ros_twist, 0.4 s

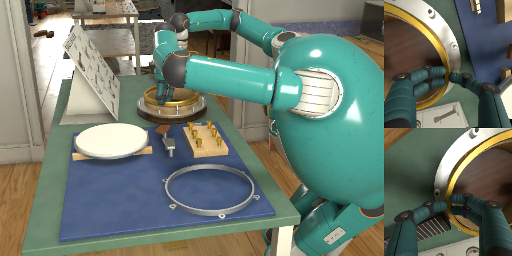R 479 -272 62, 3 1 -100, 13 99 1, 3, tips 0 -10 129, 12 10 131, -12 10 131. L 504 -84 62, 4 2 -100, 14 99 2, 3, tips 0 9 129, 12 -12 130, -12 -11 130. Base. Camera 281 1234 568, 9 -91 -41, -100 -10 0

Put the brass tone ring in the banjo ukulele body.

right_twist: {linear: {x: 0.001, y: 0.000, z: -0.012}, angular: {x: 0.00, y: 0.00, z: 0.00}}
right_gripper: {position: 0.000}
right_thumb: {thumb_x: 0.000, thumb_y: 0.000, thumb_z: 0.000}
right_index: {index_x: 0.000, index_y: 0.000, index_z: 0.000}
right_middle: {middle_x: 0.000, middle_y: 0.000, middle_z: 0.000}
left_twist: {linear: {x: 0.002, y: 0.000, z: -0.014}, angular: {x: 0.00, y: 0.00, z: 0.00}}
left_gripper: {position: 0.000}
left_thumb: {thumb_x: 0.000, thumb_y: 0.000, thumb_z: 0.000}
left_index: {index_x: 0.000, index_y: 0.000, index_z: 0.000}
left_middle: {middle_x: 0.000, middle_y: 0.000, middle_z: 0.000}
cmd_vel: {linear: {x: 0.000, y: 0.000}, angular: {z: 0.000}}
